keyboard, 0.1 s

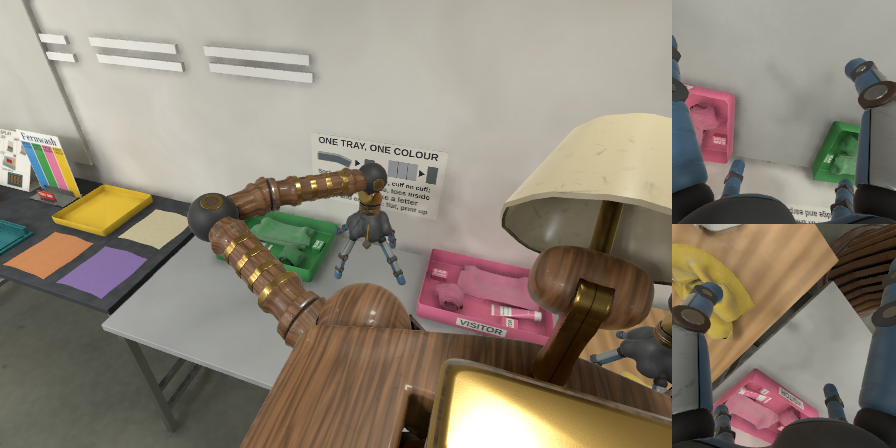R 685 857 507, 0 100 0, -94 0 34, 195, tips 0 -110 179, 146 0 158, 0 110 179, -146 0 157. L 90 800 901, -1 100 0, -79 0 -62, 195, tips 0 110 179, 146 0 157, 0 -110 179, -144 0 159. Base. Camera 1908, 0 60 80, 100 1 0

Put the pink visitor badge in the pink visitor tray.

R> r1 L> a7 r2 s1 q2 x1
